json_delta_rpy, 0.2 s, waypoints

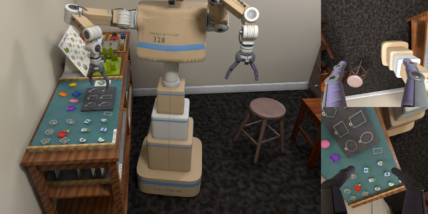R 303 -386 219, 0 1 -100, 31 95 1, 84, tips 0 -54 146, 0 47 146. L 358 387 345, 0 0 -100, 0 -100 0, 126, tips 0 75 146, 0 -74 147. Base. Camera 1671 144 1070, -81 -11 -58, -12 99 -1

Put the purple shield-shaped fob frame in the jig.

{"right": {"position": {"x": -3.8, "y": -35.7, "z": -24.6}, "rotation": {"roll": -0.2, "pitch": 0.1, "yaw": -8.4}, "grip": 0.54, "thumb": {"thumb_x": 0.0, "thumb_y": 7.5, "thumb_z": 0.0}, "index": {"index_x": 0.0, "index_y": -12.6, "index_z": -12.2}}, "base": {"forward": -0.1, "left": -0.1, "turn_left": 0.0}}
